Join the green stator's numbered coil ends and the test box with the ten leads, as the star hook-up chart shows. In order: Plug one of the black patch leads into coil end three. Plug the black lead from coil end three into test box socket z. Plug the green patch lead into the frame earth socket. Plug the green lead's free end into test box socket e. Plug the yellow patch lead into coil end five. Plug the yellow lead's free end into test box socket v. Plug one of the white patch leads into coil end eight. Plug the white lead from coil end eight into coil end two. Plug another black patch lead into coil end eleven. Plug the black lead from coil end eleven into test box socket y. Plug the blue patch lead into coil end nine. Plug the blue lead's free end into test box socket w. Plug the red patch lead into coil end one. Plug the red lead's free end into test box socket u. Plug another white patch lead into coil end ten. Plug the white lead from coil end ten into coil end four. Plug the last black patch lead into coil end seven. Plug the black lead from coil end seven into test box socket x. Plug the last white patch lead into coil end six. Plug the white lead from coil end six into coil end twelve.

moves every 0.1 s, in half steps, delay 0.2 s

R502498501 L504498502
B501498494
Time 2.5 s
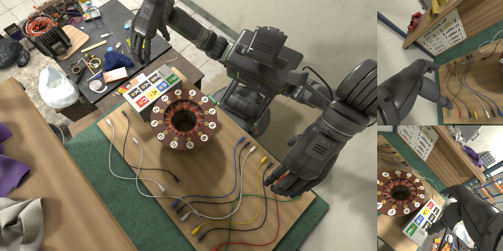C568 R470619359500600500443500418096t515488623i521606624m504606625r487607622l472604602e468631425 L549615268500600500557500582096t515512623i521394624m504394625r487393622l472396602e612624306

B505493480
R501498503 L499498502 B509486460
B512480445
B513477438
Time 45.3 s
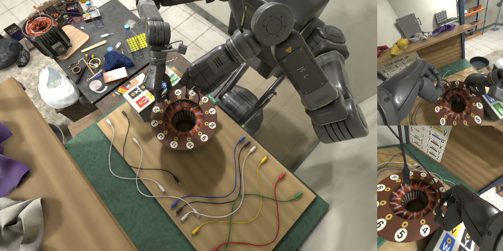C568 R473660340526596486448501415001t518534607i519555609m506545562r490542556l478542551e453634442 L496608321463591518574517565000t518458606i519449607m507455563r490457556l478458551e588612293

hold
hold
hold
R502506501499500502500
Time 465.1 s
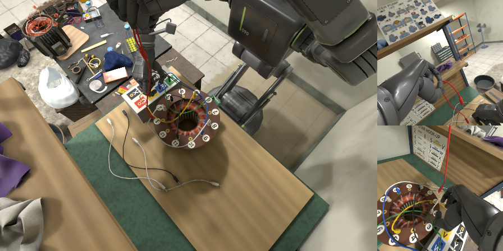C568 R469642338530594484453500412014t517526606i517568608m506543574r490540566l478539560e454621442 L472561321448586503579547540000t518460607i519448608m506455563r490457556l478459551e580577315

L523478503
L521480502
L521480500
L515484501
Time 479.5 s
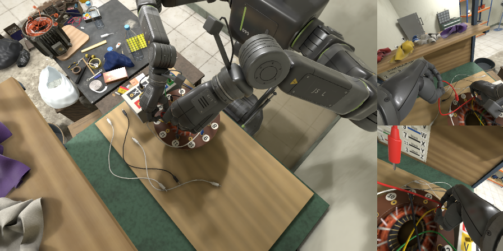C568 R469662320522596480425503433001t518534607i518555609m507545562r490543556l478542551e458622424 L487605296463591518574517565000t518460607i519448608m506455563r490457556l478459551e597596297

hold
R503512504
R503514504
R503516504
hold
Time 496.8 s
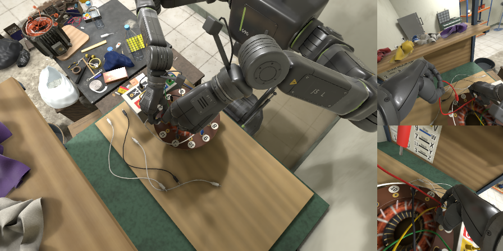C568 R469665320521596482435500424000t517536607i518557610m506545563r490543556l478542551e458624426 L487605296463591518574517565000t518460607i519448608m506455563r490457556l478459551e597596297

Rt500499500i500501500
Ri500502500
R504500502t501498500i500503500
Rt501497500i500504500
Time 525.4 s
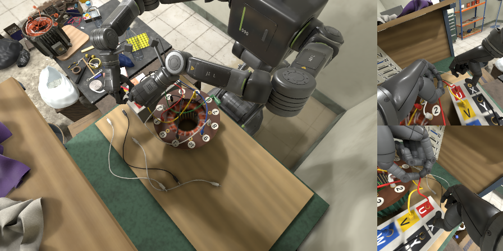C568 R434669347533594489469500405014t518526606i518567608m507544574r490541566l478539559e453634448 L450653337463591517574518565000t518460607i519448608m506455563r490457556l478459551e558605310

hold
R502498501
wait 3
R502476505 Lt502485490i503513490m500500501l500500501
R502450513 Lt501496495i501502495m500501505r500502503l500500503
R500424521 Lt500508500i499490499m500500507r500502507l501502507
R503414524e499458511 Lt500514501i498485500m500501509r500502505l500502504
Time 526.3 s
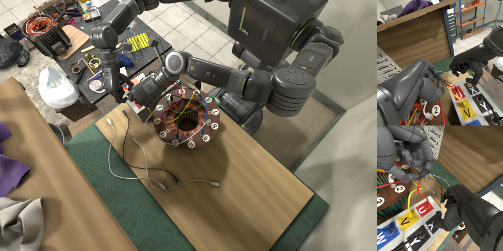C568 R434667348533594489469500405014t518526606i518567608m507544574r490541566l478539559e453634448 L450653337463591517574518565000t518460607i519448608m506455563r490457556l478459551e558606310

R502408526 Lt499516503i497485502r500501503l500501502
R500414525 L504496497500502500500t499509501i498492501r500500502l500500502
R500426521 L507482488500512500500t500502499i500498500m500500502r500500502
R502442514 L511466474500522500500r500500502
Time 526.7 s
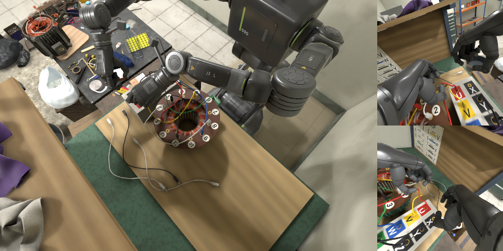C568 R433648353533594489468500405014t518526606i518567608m507544574r490541566l478539559e453624451 L450653337463591517574518565015t517474608i517432608m506457573r490460562l478460556e558606310

R503466506 L520450463500528500500r500500502l500500502
L525442461500528500500r500500502
R504496500 L525440466501522503500l501500501
L523450474500516500500
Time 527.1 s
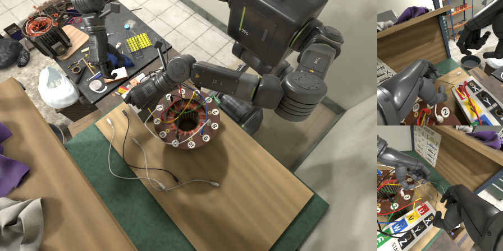C568 R433640355533594489468500405014t518526606i518567608m507544574r490541566l478539559e453621451 L452646332467592523583517553014t517474606i517432608m506457574r490460565l478461559e563605307

L516470486500508500500
hold
hold
hold
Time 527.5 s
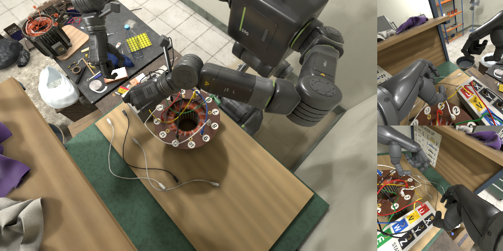C568 R433640355533594489468500405014t518526606i518567608m507544574r490541566l478539559e453621452 L456638327468591526588518545014t518473606i517432608m506457574r490460566l479460559e569604303

L503498499
hold
hold
R505496498
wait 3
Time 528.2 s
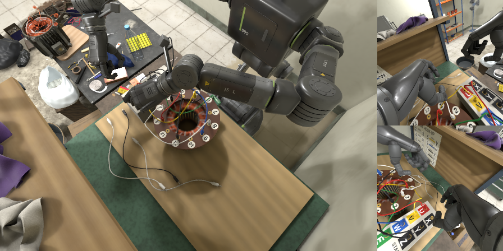C568 R433640355533594489469500405014t518526606i518567608m507544574r490541566l478539559e453621451 L455638327468591526588518545014t518473606i517432608m506457574r490460566l479460559e569604303

L525496482496510500500e523500487
L550494461494520499500e549508471
L575490440492528498500
R510498498 L584492434490532497500
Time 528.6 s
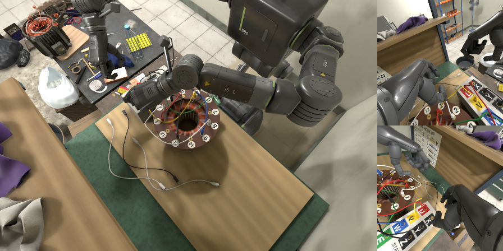C568 R433640355533594489469500405014t518526606i518567608m507544574r490541566l478539559e453621451 L457638327469592526589518543014t518473606i517432608m506457574r490460566l479460559e570604302

R533498502502502501500 L589488429488536498500
R562500507500504500500 L590490432488536498500
R589500511499506502500 L590488432488538498500e565530475
R604500512500506500500 L590488432488536496500e554522483
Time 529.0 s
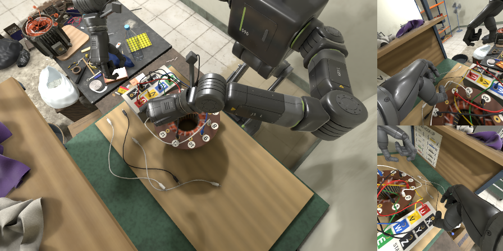C568 R436640355533594489468500405014t517526606i518567608m507544574r490541566l478539559e453621452 L473637313476594525596519522014t518473606i517432608m506457574r490460566l479460559e585609294

R614500510500506500500 L590488432488536496500e545520487
R615504508500506500500e504488522 L591492430488538496500e542518488
R613502508500506500500 L587492433488538498500e535514494
R613502509501506498500 L586492435488538498500e527508496
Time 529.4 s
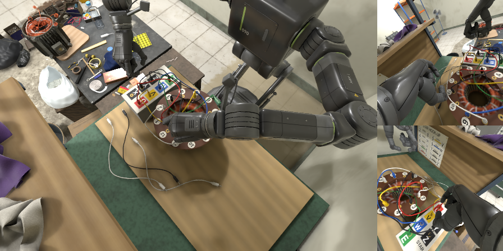C568 R456641357532594488464500407014t517526606i518567608m507544574r490541566l478539559e453621460 L491635299484596522598518495014t518473606i517432608m506457574r490460566l479460559e597615290

R614504510501506498500 L588494440486538497500e526506498
R614500510500506500500 L586492444486538497500
R616504511500506500500 L586496448487538495500
R614502510500506500500 L582496451488538496500
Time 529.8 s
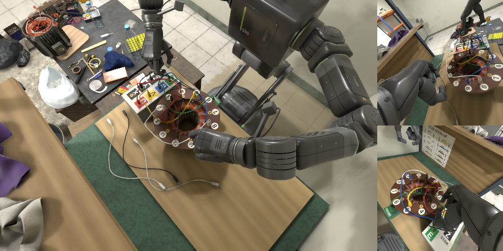C568 R478642359531594486460500408014t517526606i518567608m507544574r490541566l478539559e454617462 L509634286490598518594515468014t518473606i517432608m506457574r490460566l479460559e604617289

R613504508501506498500 L582498455488538496500
R613508505501506498500 L580500459486536497500
R610518497e512466421 L579500460486536497500e512492499
R608526487500504500500 L578500464487536495500e508486502
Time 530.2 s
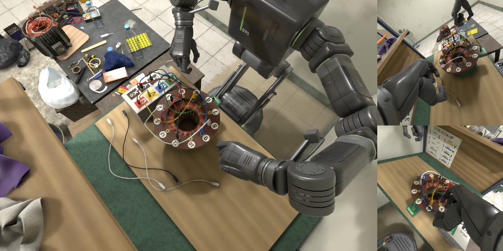C568 R502643360530594485456500410014t517526606i518567608m507544574r490541566l478539559e454613455 L527633275496599511582510444014t518473606i517432608m506457574r490460566l479460559e607618289

R599538475500504500500 L571500467488534496500
R594548463 L560500473490530497500
R580558451499502497500 L535498485495518497500
R569564446
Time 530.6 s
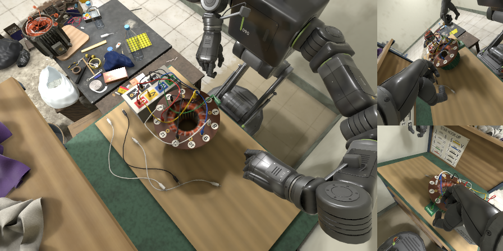C568 R523648358529594484453500412014t517526606i518567608m507544574r490541566l478539559e458607436 L543634266499600503566503425014t518473606i517432608m506457574r490460566l479460559e610616289

R559566443 L500496504
R555566443e547530410
R547556450e543528427
R537544460
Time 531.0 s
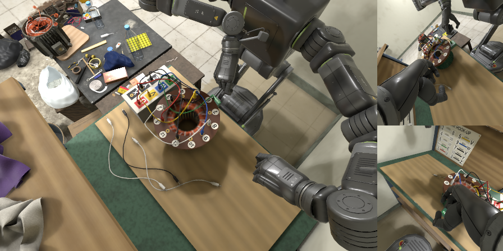C568 R540663345530594484452500412014t517526606i518567608m507544574r490541566l478539559e468613409 L547634264500600501559500419014t518473606i517432608m506457574r490460566l479460559e609615290

R520522479
R507508495
hold
R498498504
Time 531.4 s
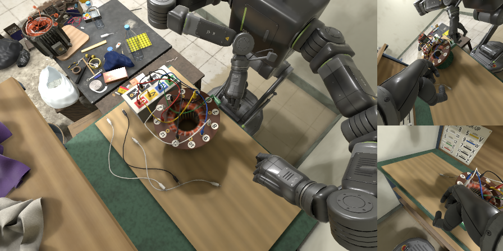C568 R547671337530594484453500412014t517526606i518567608m507544574r490541566l478539559e472617402 L547634264500600501559500420014t518473606i517432608m506457574r490460566l479460559e609616290

hold
hold
R498498504
R497498505 L498498504
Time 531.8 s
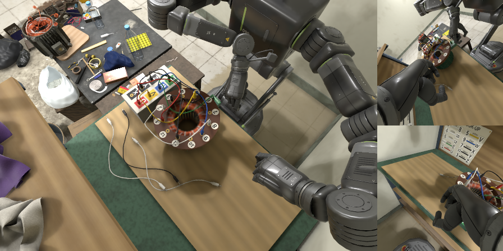C568 R546671337530594484452500412014t517526606i518567608m507544574r490541566l478539559e472617402 L547634264500600500559500420014t518473606i517432608m506457574r490460566l479460559e609616290

R497498505 L497498505
hold
hold
hold
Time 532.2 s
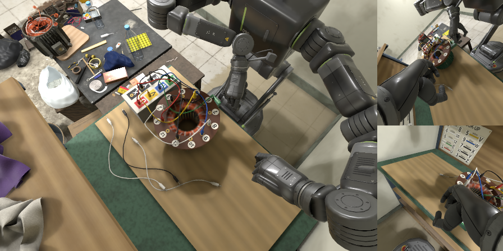C568 R546671338530594484452500412014t517526606i518567608m507544574r490541566l478539559e472617402 L547634264500600501559500420014t518473606i517432608m506457574r490460566l479460559e609616290

L501498503
R501496503 L501504503
Re502502496 L501510503e504512497
Re500506496 L501516503e502520496
Re498510495 L499522502e500528496
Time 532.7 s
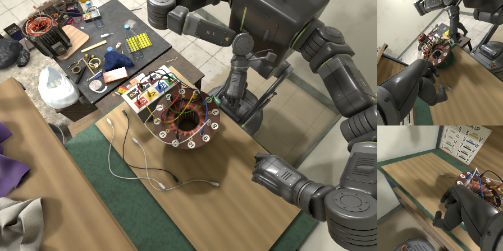C568 R546671338530594484452500412014t517526606i518567608m507544574r490541566l478539559e472617402 L547635264500600500560500420014t518473606i517432608m506457574r490460566l479460559e610617289

Re499512493 L498526504e501534494
Re497518492 L498532504e502540492
R500494504e498520490 L501536503e502546492
Re498520490 L501538503e503548490
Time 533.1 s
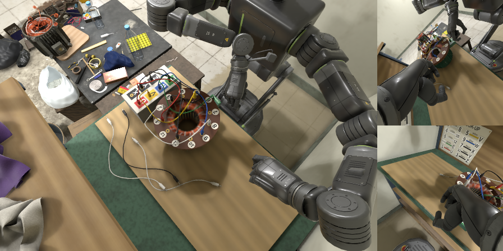C568 R546671338530594484452500412014t517526606i518567608m507544574r490541566l478539559e472619401 L547641264500600501559500420014t518473606i517432608m506457574r490460566l479460559e610621289

Re497524489 L501540503e503552490
Re498524487 L500542504e501554489
Re498522487 L500542504e503552490
Re498524486 L500544504e503552490
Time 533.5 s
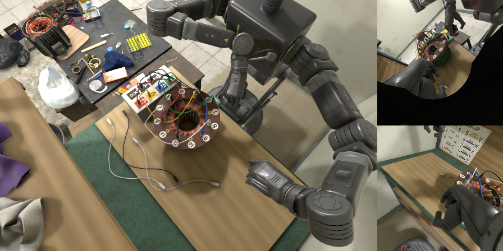C568 R546671338530594484452500412014t517526606i518567608m507544574r490541566l478539559e470625399 L546651264500600500559500420014t518473606i517432608m506457574r490460566l479460559e611634286

R501498503e498524486 L501540503e503548490
Re498524486 L501538503e503548490
Re498524486 L501532503e501546489
R499498502e499524484 L500526504e498544490
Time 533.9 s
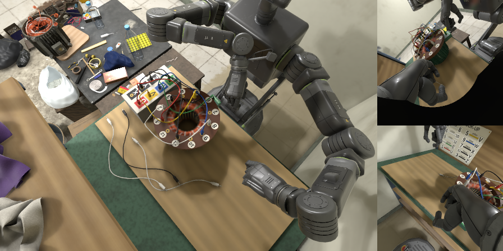C568 R546671338530594484452500412014t517526606i518567608m507544574r490541566l478539559e470628398 L547659264500600500559500420014t518473606i517432608m506457574r490460566l479460559e612642285

R501500503e500520487 L502522505e498540490
Re502514492 L502514505e497526492
L502510505e498516495
L502502505e499510497
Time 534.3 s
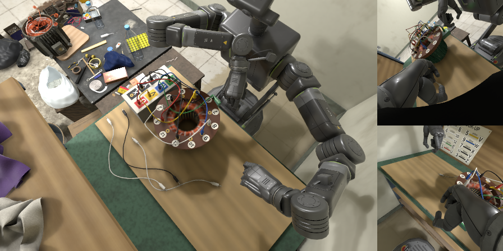C568 R546671338530594484452500412014t517526606i518567608m507544574r490541566l478539559e469633395 L547665264500600500560500420014t518473606i517432608m506457574r490460566l479460559e612652282

Re500504496 L503500504e498506499
hold
hold
hold
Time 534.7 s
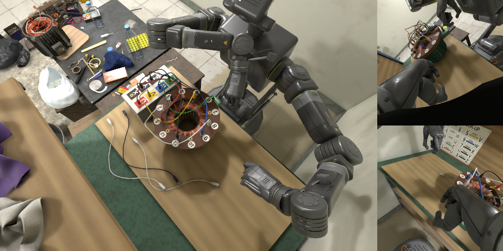C568 R546671338530594484452500412014t517526606i518567608m507544574r490541566l478539559e469634395 L547665264500600500559500420014t518473606i517432608m506457574r490460566l479460559e612653282

R497500501
L488502498
L466510487
L439520475
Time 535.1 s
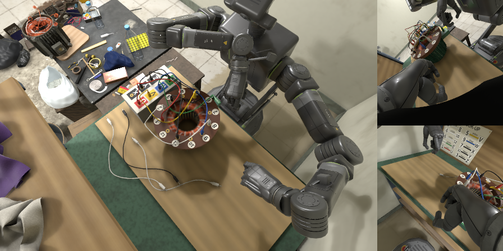C568 R546671338530594484452500412014t517526606i518567608m507544574r490541566l478539559e469634395 L547666264500600501560500420014t518473606i517432608m506457574r490460566l479460559e612653282

L419528464
L409532462
L407532462497500501500
L408532470
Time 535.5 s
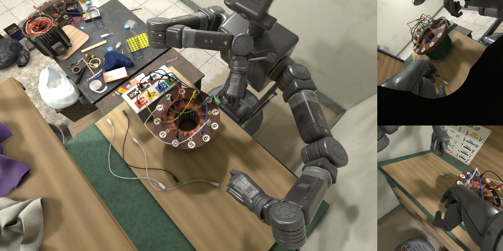C568 R546671338530594484452500412014t517526606i518567608m507544574r490541566l478539559e469634395 L534670258500600501559501420014t518473606i517432608m506457574r490460566l479460559e600653281

L410532482
L415532498
L413534520
L413534540
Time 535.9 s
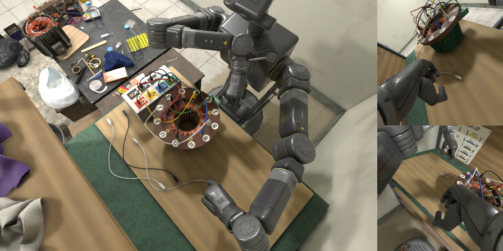C568 R546671338530594484452500412014t517526606i518567608m507544574r490541566l478539559e469634394 L515678252500600501560501420014t518473606i517432608m506457574r490460566l479460559e576651285

L417536556
L426534563e488524501
L439528561
L452520549
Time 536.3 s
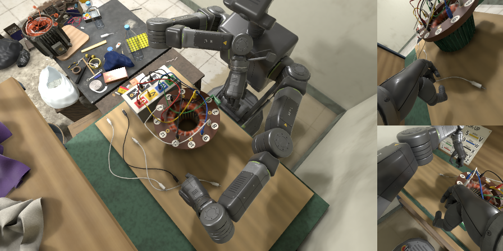C568 R546671338530594484452500412014t517526606i518567608m507544574r490541566l478539559e469634394 L496686261500600500559500420014t518473606i517432608m506457574r490460566l479460559e562654290

L471510530
hold
hold
hold
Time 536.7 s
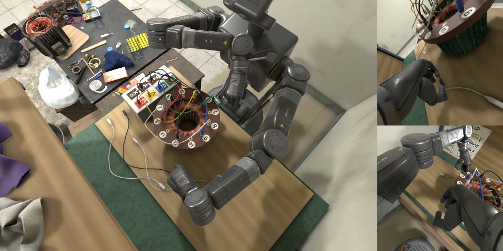C568 R546671338530594484452500412014t517526606i518567608m507544574r490541566l478539559e469634394 L489689267500600500560500420014t518473606i517432608m506457574r490460566l479460559e560656290

hold
L502498505
hold
L502496505
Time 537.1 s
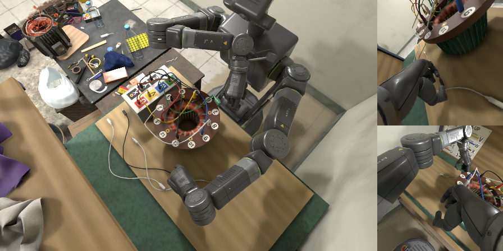C568 R546671338530594484452500412014t517526606i518567608m507544574r490541566l478539559e469634394 L489689267500600500560500420014t518473606i517432608m506457574r490460566l479460559e561656290

hold
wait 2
L506520501t500498500i500503500
L511542497i500502499
L514560494t500493498i501507497m500500498r500500498l500500498
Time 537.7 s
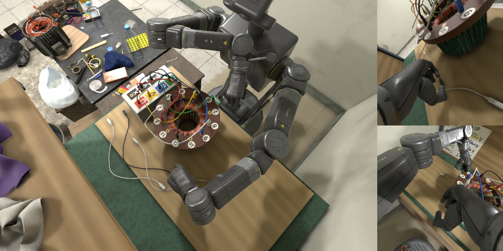C568 R546671338530594484452500412014t517526606i518567608m507544574r490541566l478539559e469634394 L489689268500600500560500420014t518473606i517432608m506457574r490460566l479460559e561656290

L512558495t500497500i500504500m500499500r500500501l500501500
L508548497t500498500i500504501m500500501r500500501
L504536500t500499501l500500501
L501526503t500501500i500501500
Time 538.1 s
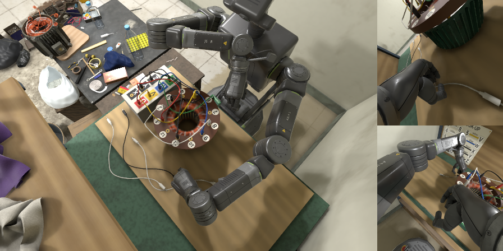C568 R546671338530594484452500412014t517526606i518567608m507544574r490541566l478539559e469634394 L491702266500600500560500420006t518469606i518438607m506456574r490460566l479461559e565664287

L501520503t501494497i502508496m500500498r500500498l500499498
Lt500499500i500501500m500499500r499500500l501500500
L503502504t500497499i500503499m500500499r500500499l501500500
Lt500502502i499496503m500500501r500500501l500500501
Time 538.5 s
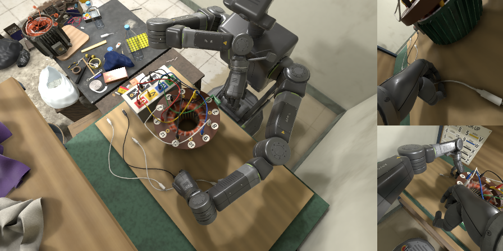C568 R546671338530594484452500412014t517526606i518567608m507544574r490541566l478539559e469634394 L491707266500600500560500420001t518466605i519442606m506457573r490460565l479460559e565666287

Lt500497501i500503502
hold
Li500504501
Lt500497500i501505500
